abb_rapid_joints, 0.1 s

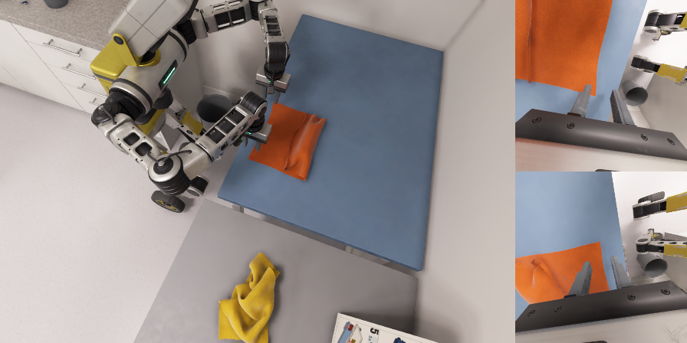R joints 103 27 -92 97 -77 93 -19, 434 -76 913, -1 0 -100, -100 2 1, 36. L joints 100 39 -88 103 100 -96 -27, 427 143 912, -1 -1 -100, -100 3 1, 36. Torso joints 289. Base. Camera 597 -541 1719, -12 42 -90, 94 34 3
T_ROB_R: MoveAbsJ [103.2,26.9,-92.1,96.5,-77.4,92.6,-19.0], vmax, fine, tool0;
T_ROB_R: g_MoveTo 35.7;
T_ROB_L: MoveAbsJ [100.0,39.2,-87.8,103.4,100.1,-96.2,-26.6], vmax, fine, tool0;
T_ROB_L: g_MoveTo 35.8;
Set_torso [289.3];
Set_base [0.0,0.0,0.0];

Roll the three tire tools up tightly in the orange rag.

T_ROB_R: MoveAbsJ [103.1,26.3,-92.2,95.6,-78.0,92.3,-19.3], vmax, fine, tool0;
T_ROB_L: MoveAbsJ [99.8,39.4,-88.0,102.8,99.6,-96.1,-27.4], vmax, fine, tool0;
Set_base [0.1,0.0,0.0];
